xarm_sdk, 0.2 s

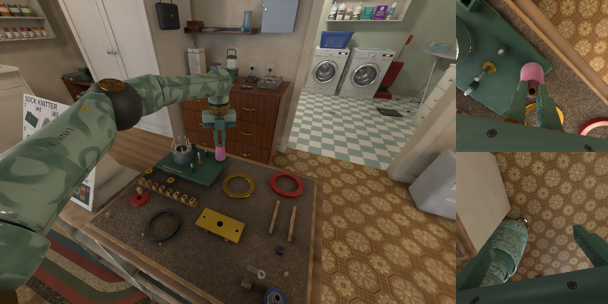R 402 -363 232, -1 0 -100, 0 -100 0, 110. L 668 280 112, -1 -1 -100, 49 -87 0, 14. Base. Camera 197 36 470, 73 33 -60, 41 -91 0
right.set_servo_cartesian([402.0, -362.9, 232.4, -179.9, 0.5, -0.1])
right.set_gripper_position(850)
left.set_servo_cartesian([668.2, 279.5, 112.2, 180.0, 1.0, 29.6])
left.set_gripper_position(110)
base.move(0.0, 0.0, 0.0)

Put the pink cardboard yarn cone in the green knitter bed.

right.set_servo_cartesian([401.8, -363.0, 232.5, -179.9, 0.5, -0.1])
left.set_servo_cartesian([668.7, 279.4, 106.2, 179.9, 0.9, 29.6])
left.set_gripper_position(0)
base.move(0.1, -0.1, 0.0)
